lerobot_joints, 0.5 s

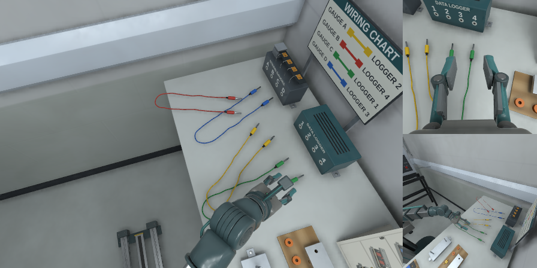R joints 55 101 76 82 162 46 21, 466 -675 180, 28 -79 -54, -94 -34 1, 40. Torso joints 600. Base. Camera 364 -438 804, 45 -10 -89, -28 -96 -4
{"j1.pos": 54.6, "j2.pos": 100.5, "j3.pos": 76.3, "j4.pos": 82.3, "j5.pos": 161.6, "j6.pos": 46.0, "j7.pos": 21.3, "grip.pos": 42, "t1.pos": 600.0, "forward.pos": 0.0, "left.pos": 0.0, "turn_left.pos": 0.0}

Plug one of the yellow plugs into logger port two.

{"j1.pos": 54.6, "j2.pos": 100.6, "j3.pos": 76.0, "j4.pos": 81.9, "j5.pos": 161.6, "j6.pos": 46.0, "j7.pos": 21.3, "grip.pos": 42, "t1.pos": 600.0, "forward.pos": 138.6, "left.pos": -0.3, "turn_left.pos": 0.1}
